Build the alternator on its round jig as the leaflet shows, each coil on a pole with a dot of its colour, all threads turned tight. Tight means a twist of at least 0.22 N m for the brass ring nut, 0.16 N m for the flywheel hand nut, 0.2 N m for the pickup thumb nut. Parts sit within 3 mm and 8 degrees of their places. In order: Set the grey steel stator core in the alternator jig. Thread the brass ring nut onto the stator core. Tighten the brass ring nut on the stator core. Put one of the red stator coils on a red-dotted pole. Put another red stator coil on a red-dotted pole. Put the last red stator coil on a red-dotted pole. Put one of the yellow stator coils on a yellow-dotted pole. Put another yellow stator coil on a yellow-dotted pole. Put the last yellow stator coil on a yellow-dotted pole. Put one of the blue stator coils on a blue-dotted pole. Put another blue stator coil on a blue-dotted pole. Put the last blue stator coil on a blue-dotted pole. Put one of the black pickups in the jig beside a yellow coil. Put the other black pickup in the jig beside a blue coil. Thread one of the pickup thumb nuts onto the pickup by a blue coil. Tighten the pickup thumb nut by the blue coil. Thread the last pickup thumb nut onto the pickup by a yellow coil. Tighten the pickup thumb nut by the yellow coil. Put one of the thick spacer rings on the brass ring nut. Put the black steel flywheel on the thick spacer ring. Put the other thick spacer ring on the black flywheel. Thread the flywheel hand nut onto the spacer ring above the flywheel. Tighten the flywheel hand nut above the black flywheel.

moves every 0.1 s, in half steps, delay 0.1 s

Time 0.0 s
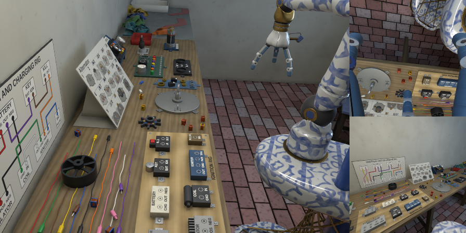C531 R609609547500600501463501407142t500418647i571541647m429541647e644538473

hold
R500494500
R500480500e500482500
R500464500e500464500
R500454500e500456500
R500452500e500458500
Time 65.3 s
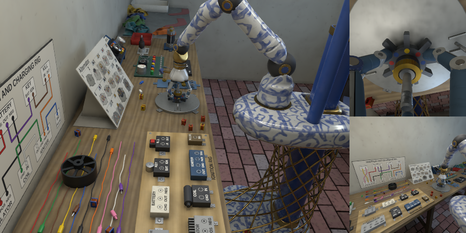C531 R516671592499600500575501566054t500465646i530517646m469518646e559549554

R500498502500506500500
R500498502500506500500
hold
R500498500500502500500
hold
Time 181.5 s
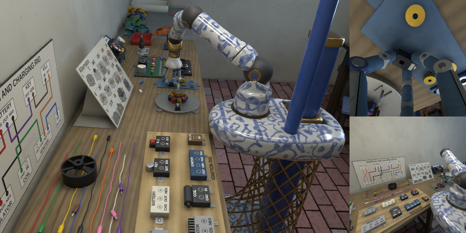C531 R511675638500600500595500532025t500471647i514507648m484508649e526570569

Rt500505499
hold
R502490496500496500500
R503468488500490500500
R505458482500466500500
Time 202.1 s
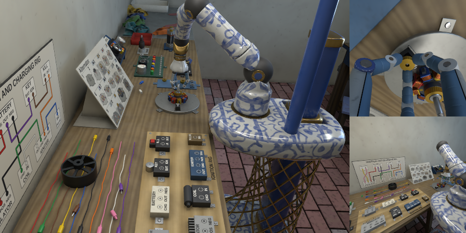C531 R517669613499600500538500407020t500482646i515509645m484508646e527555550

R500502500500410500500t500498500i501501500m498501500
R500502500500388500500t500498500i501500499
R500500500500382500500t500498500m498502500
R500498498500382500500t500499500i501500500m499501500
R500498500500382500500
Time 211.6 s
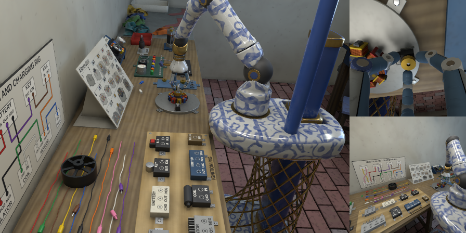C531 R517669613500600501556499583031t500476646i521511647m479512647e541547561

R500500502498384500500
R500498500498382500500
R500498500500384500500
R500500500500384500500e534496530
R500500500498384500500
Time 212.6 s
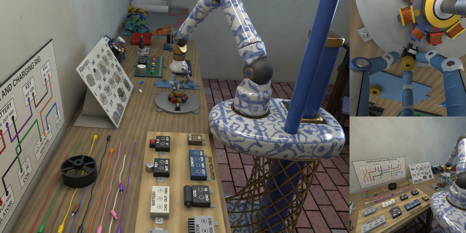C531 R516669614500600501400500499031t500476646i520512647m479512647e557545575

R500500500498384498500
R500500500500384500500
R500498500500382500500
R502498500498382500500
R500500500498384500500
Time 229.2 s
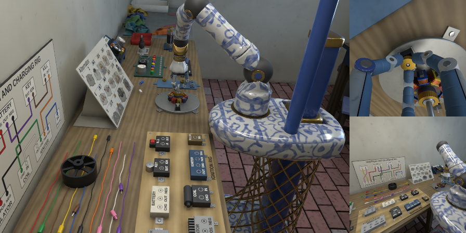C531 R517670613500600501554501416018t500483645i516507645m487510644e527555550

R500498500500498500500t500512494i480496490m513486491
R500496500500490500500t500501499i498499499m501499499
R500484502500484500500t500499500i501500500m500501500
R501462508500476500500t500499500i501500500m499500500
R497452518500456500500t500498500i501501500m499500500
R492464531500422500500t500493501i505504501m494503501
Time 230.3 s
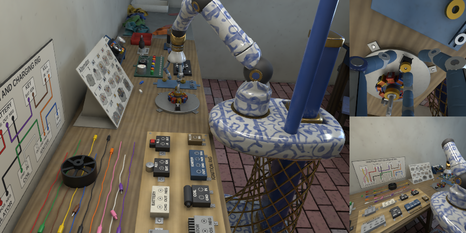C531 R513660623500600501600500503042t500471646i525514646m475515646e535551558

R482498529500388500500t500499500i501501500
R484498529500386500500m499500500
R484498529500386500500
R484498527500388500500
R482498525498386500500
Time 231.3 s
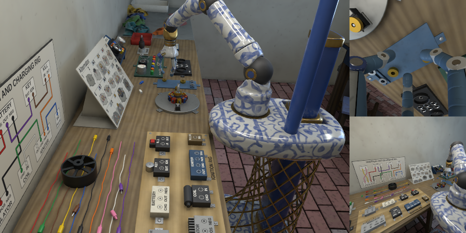C531 R504659638501600501447500585046t500469646i527515647m473515646e544557578

R482502529498386500500
R480502530500388500500
R478502532500388502500
R478506534498386502500
R479516536498388500500
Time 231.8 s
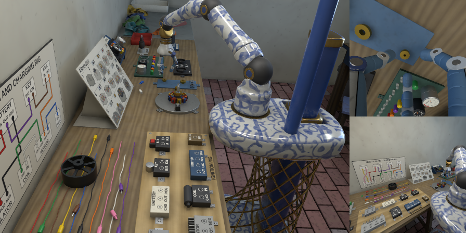C531 R499659647500600500400500496046t500469646i527515647m473515646e546566587

R482520529500408500500
R491512515502452500500
R498502502
hold
hold
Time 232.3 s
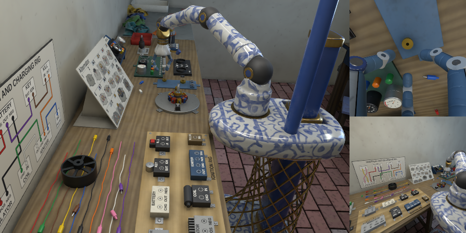C531 R496662652501600500422501437046t500469646i527515647m473515646e546575593

R508518497500502502500t500504500i496498500m504498500
R516536495t500506499i492495498m507496498
R518548497498500502500t500501500i498499500m501500500
R514550497t500503499i495498498m504498499
R508542497500500502500t500511496i486492494m514492495
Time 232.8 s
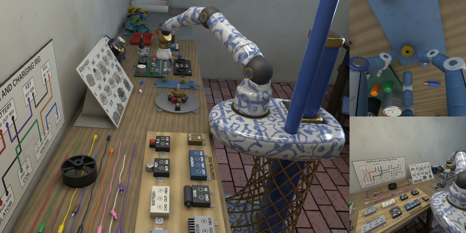C531 R498669652500600500422500438036t500473646i522512646m478513645e547575594

R502530498t500502500i497498500m502499500
R500516500t500507498i492495497m508495497
R500506500t500494503i510506504m492505504
Ri510506503m492505503
Rt500494503i511507504m490506504
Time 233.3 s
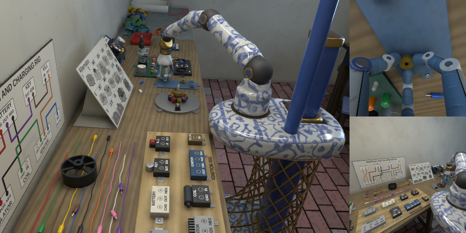C531 R499676651499600500422499438023t500479645i516509644m484509644e547578595

Rt500501501i500500501m501499501
Rt500509500i491495500m509495500
Rt500507499i488493499m511494499
Rt500506499i495497499m506496499
Ri498498499m502499499
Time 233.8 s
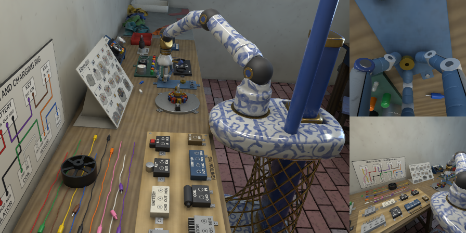C531 R499676651499600500422499438024t500480647i517510647m483510647e548578595

Rt500505498i495497497m506496497
Rt500509496i489494495m511493494
Rt500511495i486492493m514491492
Rt500511495
hold
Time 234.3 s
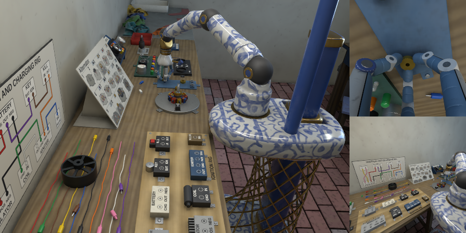C531 R499676651499600500422499438019t500482646i515509646m485509646e547578595

hold
R502474494500494500500
R505448484500488500500
R513440453500470500500
R518446422500450500500
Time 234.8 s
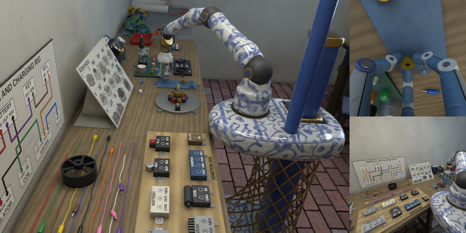C531 R500671650499600500424499435019t500482646i515509646m485509646e549573593

R525448400500432500500
R526448388500418498500
R528448382500406498500
R528450382498402498500
R528450384498398498500
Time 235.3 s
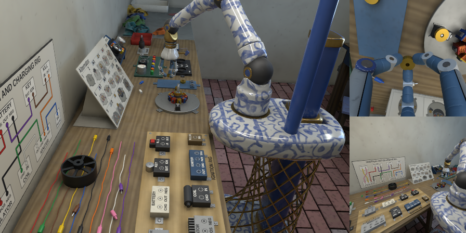C531 R505656624498600501479501402019t500482646i515509646m485509646e560549581

R528452386498396498500
R528454382498394498500
R528462382498398498500
R528486382498404498500
R526516388498412498500e527486480
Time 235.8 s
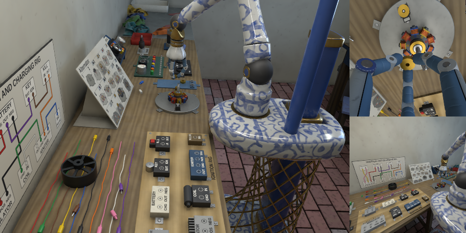C531 R512644592498600501568502426019t500482646i515509646m485509646e573533564

R522548410498426498500e514510527
R516568439498442498500e498530560
R507568459498458500500e487536565
R502554474498476500500e484532551
R501528486498490500500m512491493e488518527
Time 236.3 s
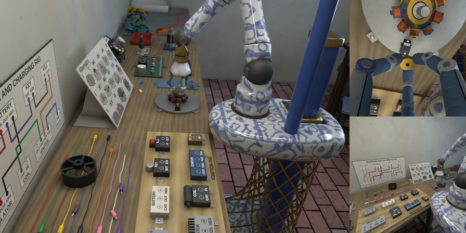C531 R517656571499600500598501479019t500482646i515509646m485509646e574536570

R502510494e497506508
hold
hold
hold
hold
R500498502
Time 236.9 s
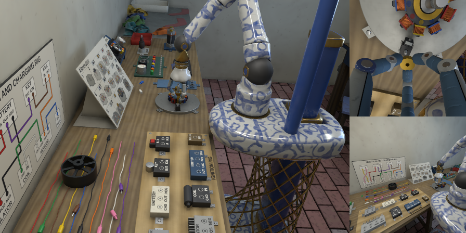C531 R517660569499600500599501484019t500482646i515509646m485508646e573538573

R498498502
R498498502
hold
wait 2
R500504500
R500508498
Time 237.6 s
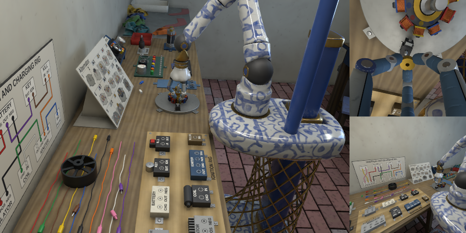C531 R517660570499600500599501484019t500482646i515509646m485508646e573538573

R498508498
R498508500
R498508500500500502500
R498508498
R500508498
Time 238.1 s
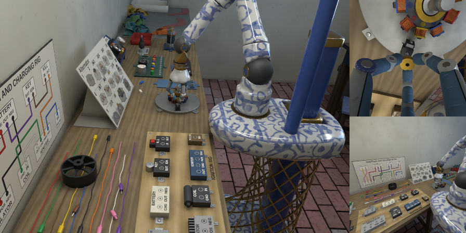C531 R516662570499600500599501484019t500482646i515509646m485508646e571539574

R498508500
R498508500
R500508500
R502508500
R500508500
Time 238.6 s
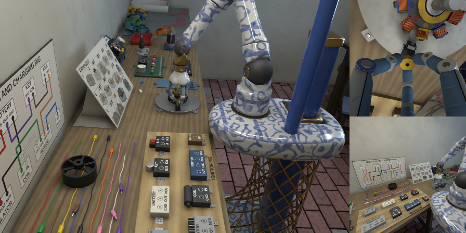C531 R516665569498600500599501484019t500482646i515509646m485508646e570540575

R500508500
R500508500t500511495i488493494m512493494
R500508500
R500508500
hold
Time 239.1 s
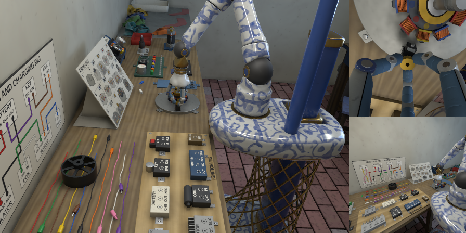C531 R516667569499600500599501484019t500482646i515509646m485509646e568541576

R500502500
hold
hold
R500500500500516500500t500513494i486492493m514491492
R500500500500536500500t500514493i485491491m516490491
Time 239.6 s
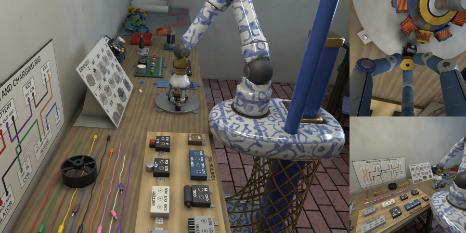C531 R516668569498600500598501482019t500482646i515509646m485509646e567542576

R500500500500558500500i484491491m516489491
R500500500500574500500
R500500500500592500500
R500500500500604500500
R500498500500608500500
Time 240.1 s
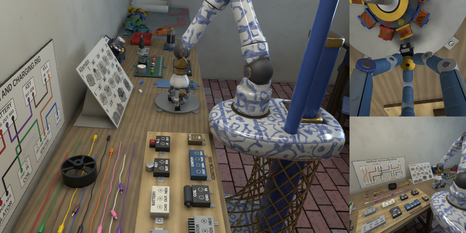C531 R516668569498600500567501425018t500483646i515508646m485509646e564539571

R500498500500608500500
R500500500500608500500
R500500500500608500500
R502498500498608500500
R502500500498610500500
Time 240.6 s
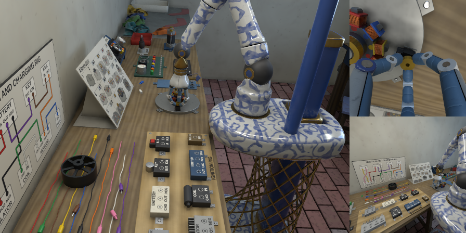C531 R516668569499600500473500404018t500483646i515508646m485509646e560536562

R502500500500610498500
R500498500500608498500
R500500500500610500500
R502500500500610500500
R502498500498608500500
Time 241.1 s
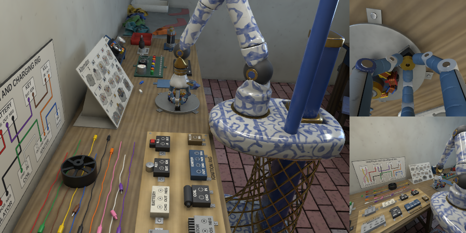C531 R516668569499600500404499473018t500483646i515509646m485509646e556535555

R500500500498608500500
R500500500500608500500
R502500500500608498500
R502500500498610500500i483492491m515488490
R500500500498608500500
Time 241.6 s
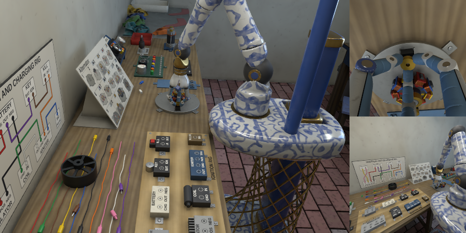C531 R516668569499600500426499567018t500483646i515508646m485509646e552535548

R500500500500608500500
R500500498500610498500
R502500498500610498500
R502500500498610500500
R502500500498608500500
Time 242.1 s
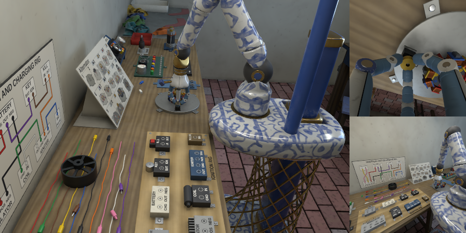C531 R516668569499600500518500598018t500483646i515509646m485508646e548535541

R502500500500608500500
R500500500500608498500
R500500498500608498500
R500500500500610500500
R502500500500608500500
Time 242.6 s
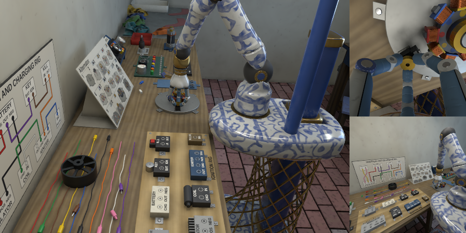C531 R516668569499600500593501537018t500483646i515509646m485508646e544537534

R502500500498610500500e486508477
R500500500498610498500
R500500500498608498500
R500500498500602498500
R500500500500564500500
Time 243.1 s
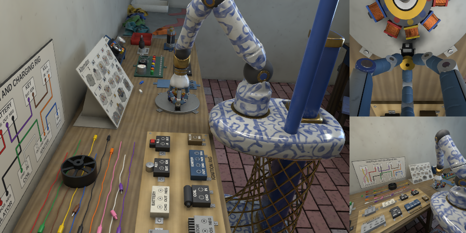C531 R516668569499600499581501441018t500482646i515509646m485508646e540540527

R500500500500524500500
hold
Ri485491491m516490491
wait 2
R502500500
R502502498
hold
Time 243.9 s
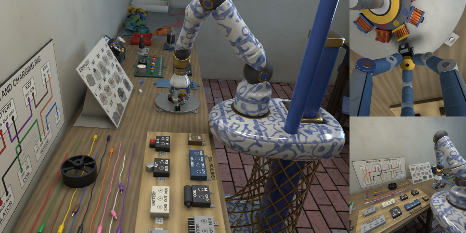C531 R516669569499600500568501427018t500482646i514508646m485508646e538541524

hold
R500500500
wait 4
R500500500
hold
hold
Ri486492492m516491491
R500500500500504498500t500507497i493496497m508496496
R500500498502500498500t500499500i499500500m500499500
R502502498502458498500i501500500m499500500
R502502498500410500500t500498500i501501500m498500500
R500500500500386500500t500499500i502501500m498502500
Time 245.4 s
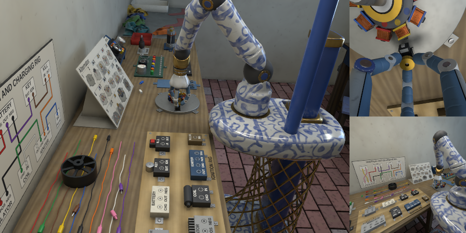C531 R517669569500600501575500434022t500480646i516509646m484508646e538541524

R500498500500384500500t500498500i503501500m497502500
R500498500500384500500t500498499m498502500
R498500500500382500500
R500500500500382500500t500500499i501501500m499501500
R500498500500384500500t500500501i501501500m499501500
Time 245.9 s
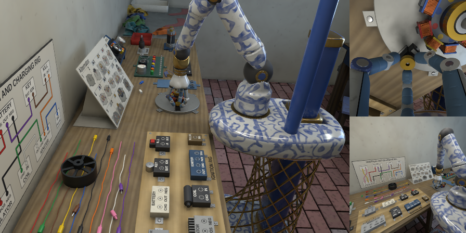C531 R516669569500600501594499535028t500477646i519510646m481510646e543537532

R500498500498384500500i501501500
R500498500498384500500t500499501i501501500m499501500
R500500500500382500500
R500500500500384500500
R500498500500384500500i501500500
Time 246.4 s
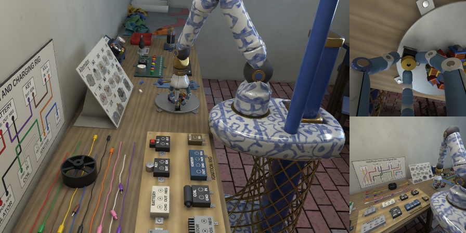C531 R516669569500600501512499599031t500477647i520512646m479511646e548535540

R500498502500382498500
R500500500500382498500
R500500500498384498500
R500500500498384500500
R500500500500384500500
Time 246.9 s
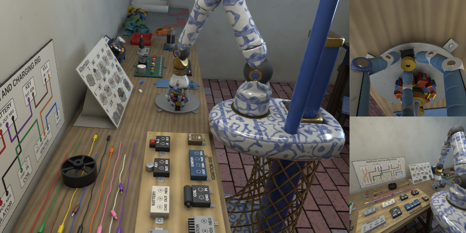C531 R516668569500600501418500557031t500476647i521512646m479511646e552535547

R500500500500382498500
R500500500500382498500
R500500500498384498500e519502535
R500498500498384498500
R500498500498382500500
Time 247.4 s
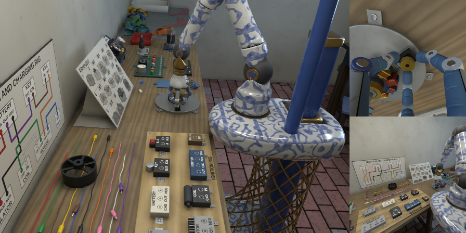C531 R516668569500600501411501454031t500476647i521512646m479511646e556535555

R500500500500382500500
R502500500500384500500
R500500500500384498500
R500500500498382498500
R500500500498382498500
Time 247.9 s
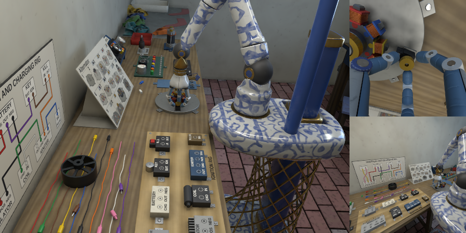C531 R516668569500600501500501400031t500476647i521512646m479511646e560537563

R500500500498384500500
R500500500500384500500
R502500500500382498500
R500500500498392498500
R500500500498432500500
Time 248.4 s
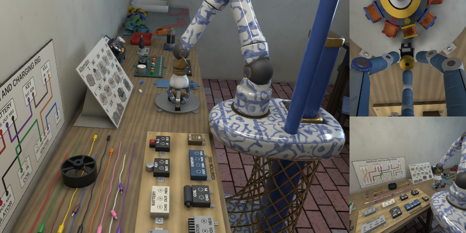C531 R516668569500600501588500453031t500476647i521512646m479511646e564540572

R500500500500476500500
R500500498500496500500
hold
hold
R500500500500502502500t500503500i498499500m502499500
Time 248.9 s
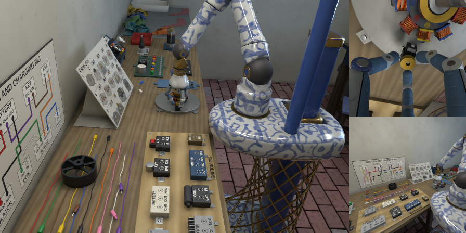C531 R516668569500600500598500482031t500476647i521512646m479511646e566541575

R500500500498504502500t500505500i493496500m504498500
R500498502498508502500t500505500i492495500m504498500
R500498502498510502500t500505500i496498500m504498500
R500500500500514500500t500501500i500501500m504498500
R500500500500518500500m504498500
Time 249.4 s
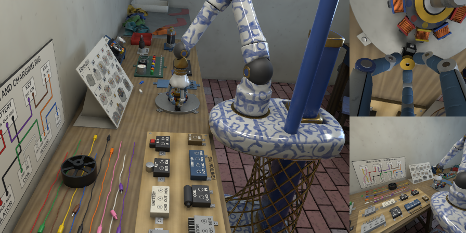C531 R516668569498600499597501477022t500481647i516509647m483509647e567541575

R500500500500528500500t500505498i494497498m503498499
R502500500500540500500t500510496i487492494m508495495
R500500500500558500500t500512495i484491492m511493493
R500500500500576500500i486492493
R500500500500592500500t500512495m511493494
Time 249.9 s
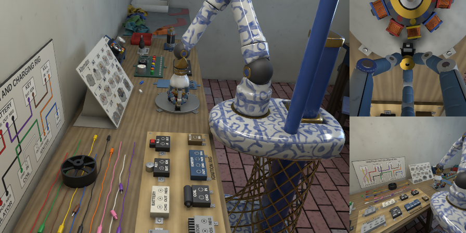C531 R516668569498600499585501447019t500482647i515509647m485509646e565539572

R500498500500602500500t500513494i484491492m513492493
R500498500500606500500t500515493i483490490m515490491
R500498500500608500500i482489489m516490490
R502498500498606500500
R502498500498608500500
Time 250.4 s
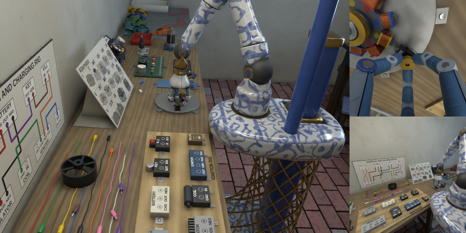C531 R516668569498600500509500400019t500482647i515509647m485509646e561537563

R500498500500606498500
R502498500500606498500
R502498500498606500500
R502498500498606500500
R502498500500606500500
